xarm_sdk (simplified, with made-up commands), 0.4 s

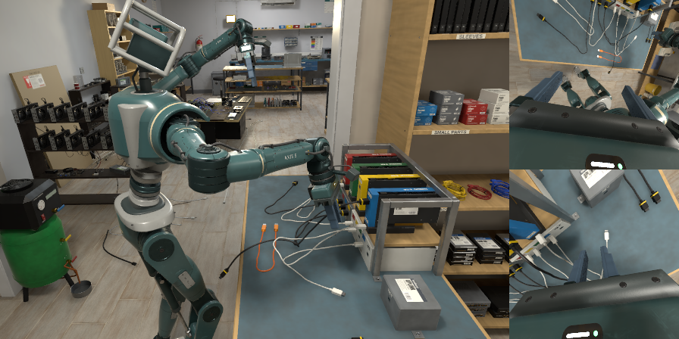R 316 -584 1029, 17 -27 -95, -84 -54 0, 25. L 453 10 1330, -9 -43 -90, -59 -71 40, 110. Base. Camera -287 -1109 1514, 51 77 -39, 83 -56 -3
right.set_servo_cartesian([316.2, -584.4, 1028.5, 179.9, -18.6, -57.3])
right.set_gripper_position(191)
left.set_servo_cartesian([452.7, 9.9, 1329.6, 156.1, -10.7, -35.0])
left.set_gripper_position(850)
base.move(0.0, 0.0, 0.0)

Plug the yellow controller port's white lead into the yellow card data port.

right.set_servo_cartesian([296.3, -610.1, 920.6, 179.7, -28.1, -63.7])
left.set_servo_cartesian([453.1, 10.2, 1329.6, 156.1, -10.7, -35.0])
